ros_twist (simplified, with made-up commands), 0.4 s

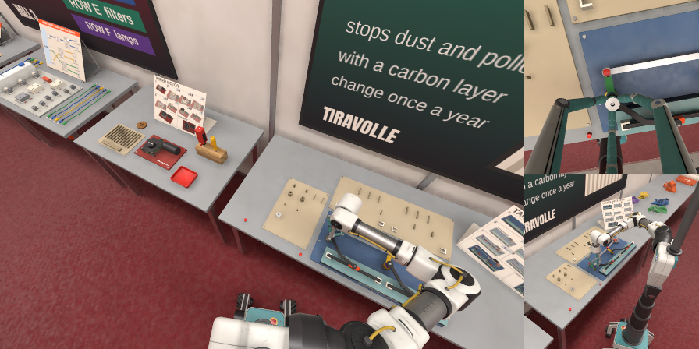R 471 -278 78, -4 -1 -100, -87 -49 4, 21, tips 0 -16 199, 16 9 200, -14 9 199. Base. Camera 47 0 1181, 55 8 -83, 13 -99 0

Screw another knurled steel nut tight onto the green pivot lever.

twist: {linear: {x: -0.001, y: -0.002, z: -0.002}, angular: {x: -0.04, y: 0.00, z: -1.00}}
gripper: {position: 0.006}
thumb: {thumb_x: 0.000, thumb_y: 0.000, thumb_z: 0.000}
index: {index_x: 0.000, index_y: 0.000, index_z: 0.000}
middle: {middle_x: 0.000, middle_y: 0.000, middle_z: 0.000}
cmd_vel: {linear: {x: 0.000, y: 0.000}, angular: {z: 0.000}}
